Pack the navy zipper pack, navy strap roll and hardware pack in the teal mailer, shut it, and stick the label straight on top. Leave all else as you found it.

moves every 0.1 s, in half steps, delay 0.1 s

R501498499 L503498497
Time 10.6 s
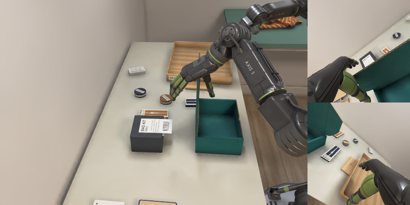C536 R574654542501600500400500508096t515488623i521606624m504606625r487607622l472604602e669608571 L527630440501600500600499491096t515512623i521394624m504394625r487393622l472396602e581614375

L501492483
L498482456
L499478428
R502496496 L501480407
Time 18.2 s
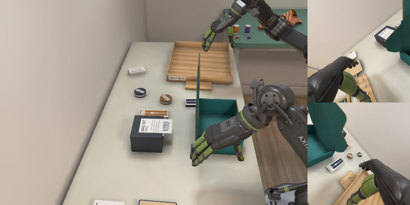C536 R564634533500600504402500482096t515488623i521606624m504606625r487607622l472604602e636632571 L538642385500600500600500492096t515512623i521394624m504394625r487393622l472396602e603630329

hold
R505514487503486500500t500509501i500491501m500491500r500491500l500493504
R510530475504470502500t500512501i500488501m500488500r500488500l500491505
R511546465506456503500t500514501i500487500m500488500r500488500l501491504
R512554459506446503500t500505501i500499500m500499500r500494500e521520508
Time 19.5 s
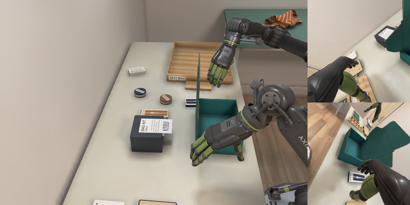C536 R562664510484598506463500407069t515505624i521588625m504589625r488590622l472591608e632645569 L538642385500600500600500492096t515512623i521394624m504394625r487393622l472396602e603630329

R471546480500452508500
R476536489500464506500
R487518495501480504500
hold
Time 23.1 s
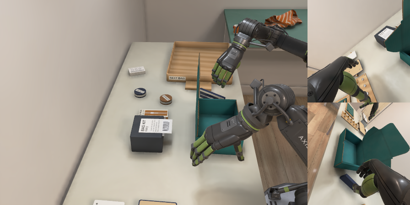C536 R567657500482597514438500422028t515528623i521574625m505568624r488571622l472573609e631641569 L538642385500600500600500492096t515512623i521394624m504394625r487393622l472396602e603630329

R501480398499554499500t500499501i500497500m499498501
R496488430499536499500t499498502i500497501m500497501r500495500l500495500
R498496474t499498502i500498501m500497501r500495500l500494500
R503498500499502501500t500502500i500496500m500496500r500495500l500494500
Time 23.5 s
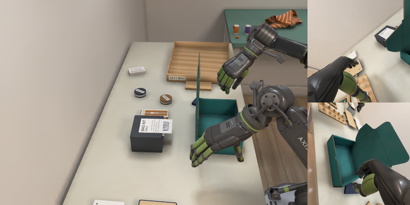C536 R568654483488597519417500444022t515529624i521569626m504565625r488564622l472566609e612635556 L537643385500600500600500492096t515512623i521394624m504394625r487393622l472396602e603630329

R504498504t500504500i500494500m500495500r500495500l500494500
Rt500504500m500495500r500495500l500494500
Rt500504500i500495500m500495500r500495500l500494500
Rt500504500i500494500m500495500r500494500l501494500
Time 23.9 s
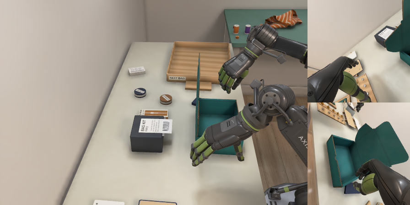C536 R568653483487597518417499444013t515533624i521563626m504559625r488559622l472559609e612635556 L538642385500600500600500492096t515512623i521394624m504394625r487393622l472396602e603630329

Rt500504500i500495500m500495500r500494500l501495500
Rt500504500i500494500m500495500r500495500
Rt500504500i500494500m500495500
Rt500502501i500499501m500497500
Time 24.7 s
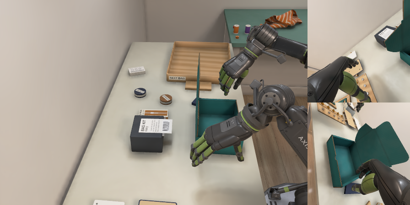C536 R568654483487597518417499444056t515512627i522589627m503577628r486567625l470560611e612635556 L538643385500600500600500492096t515512623i521394624m504394625r487393622l472396602e603630329

Rt499466484m501541481r501550482l500555474
Rt501484489i500509493r503526486l504534477
Ri500505496l504511491
Rr501506495l502504495
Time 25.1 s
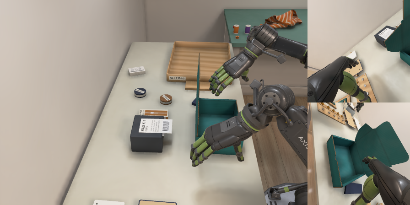C536 R568654483487597518417499444096t515465608i521628608m504630609r487627608l469623587e612635556 L538643385500600500600500492096t515512623i521394624m504394625r487393622l472396602e603630329

R507496510500506500500t500505504i500496504m500495504r500497503l502497503
R513492532496518498500i500495504
R522486556492532497500i500495505m500495505
R525484577490544495500t500501500i500499500m500500499
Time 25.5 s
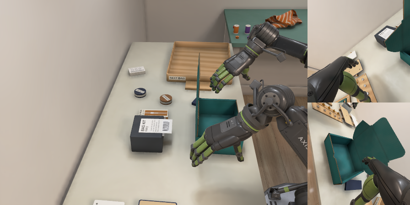C536 R571652489491598517411499455096t515469612i521625612m504625613r488624610l471618592e617635560 L538643385500600500600500492096t515512623i521394624m504394625r487393622l472396602e603630329

R520488590489550497500t500504502i500497501m500500499
R505496594489552497500t500500501i500498501m500499500
R484510586489550497500t500501500i500497502m500498502
R459526568487550498500t500503501i500496503m500497502
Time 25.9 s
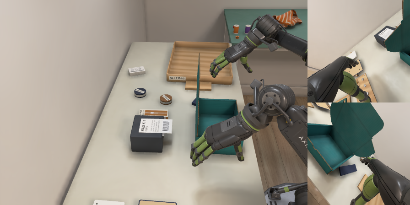C536 R572651507497599511401499488096t515471613i521622613m504625612r488624611l471617592e626635566 L538642385500600500600500492096t515512623i521394624m504394625r487393622l472396602e603630329

R445540537489552500500t500498499i500501500m500499502
R436550499489552502500t500498500i500502499m500501500
R436556472490550504500t500502501i500499500m500499500
R442562458490550504500t500500499i500501500m501500500e431522452
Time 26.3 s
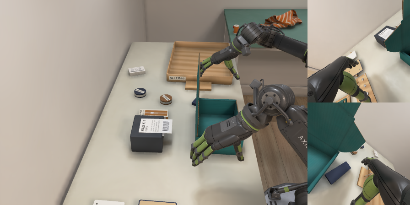C536 R560661512500600501404500527096t515470613i521622613m504624614r487624611l471618592e625639566 L538642385500600500600500492096t515512623i521394624m504394625r487393622l472396602e603630329

R455560457491544505500t500499499i500501499m500500501
R473552465494532505500i500502499m500501500
R488538478497518503500
R498518491
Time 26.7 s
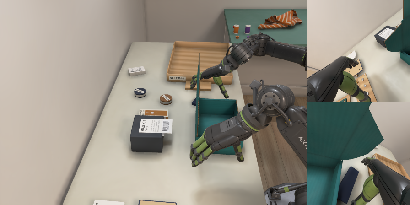C536 R551674503497600496415500553096t515470613i521623613m504623614r487624611l471618592e613644556 L538643385500600500600500492096t515512623i521394624m504394625r487393622l472396602e603630329

hold
hold
R500524497
R497548494
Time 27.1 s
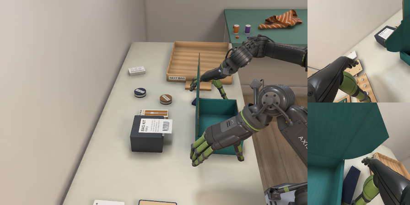C536 R551677503497600496416500554096t515470612i521623613m504624614r487624611l471618592e612647555 L538642385500600500600500492096t515512623i521394624m504394625r487393622l472396602e603630329

R499548496
R500536500500502503500t500504503i500495504m500495504r500495504l500495505
R501524501
R503514500500500500500i500494504m500495504r500494504l500495505
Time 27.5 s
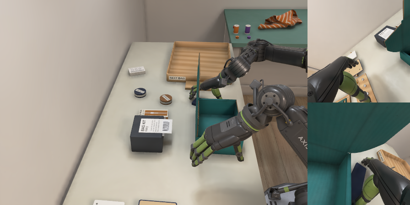C536 R550686502496600496416499555096t515472614i521621615m504621616r488621613l471615595e612651555 L538643385500600500600500492096t515512623i521394624m504394625r487393622l472396602e603630329

Rt500503501i500494504m500494504r500494504l500495504
Rt500502501i500494503r500494504
R501504501t500503502i500495503m500493504r500495503l500496503
Rt500504503i500495503m500492504r500494503l501493505
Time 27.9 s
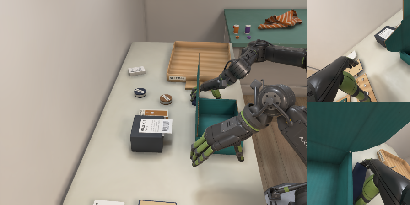C536 R550686502495600497416498555096t515476616i521613620m504620619r488614618l471609599e613651555 L538642385500600500600500492096t515512623i521394624m504394625r487393622l472396602e603630329

R503506500i500498502m500492504r500494503
Rt500500499i500501499m500491504
Rt500500499m500491504r500495502
Ri500501499m500490504r500494501
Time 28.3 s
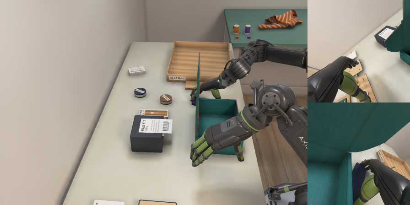C536 R550686502495600497416497555096t515476617i521613620m504618621r488610620l472602603e613651555 L538642385500600500600500492096t515512623i521394624m504394625r487393622l472396602e603630329

Rr500494501l500503498
Rm500490504
Rm500489504r500493501
Rr500493501l500502499
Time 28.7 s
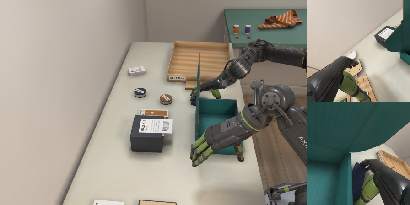C536 R550685502494600498416496555096t515476616i521614620m504617622r488603621l472606601e613651555 L538642385500600500600500492096t515512623i521394624m504394625r487393622l472396602e603630329

Rm500488503r500493501
Rr500493501l500501499
hold
R504506499497500497500t500503501i500497501m500493501r500504501l500499500
R501502499500500500500t500508503i500495502m500492501l500501500
Rt500512505i500493503m500492502
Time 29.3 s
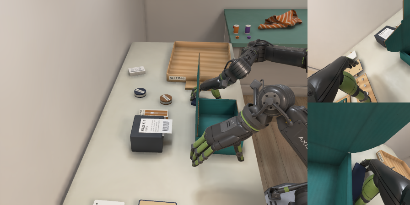C536 R550685502493600498416495555096t515478617i521613620m504613622r488603622l472606601e612651555 L538643385500600500600500492096t515512623i521394624m504394625r487393622l472396602e603630329

Rt500512504
Rt501511504i500493502l500498501
Rt500511503i500491503m500491502r500498500
Ri500490504
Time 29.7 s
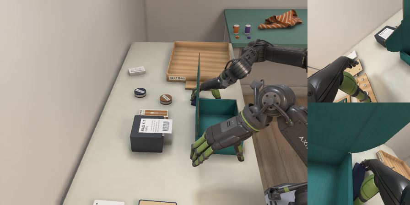C536 R550685502494600498416496555096t515482619i521612621m504612623r488606622l472606601e612651555 L538642385500600500600500492096t515512623i521394624m504394625r487393622l472396602e603630329

Rl500501499
hold
R500504503t499508502
R500502503
R501492504
R504482507
R508468512
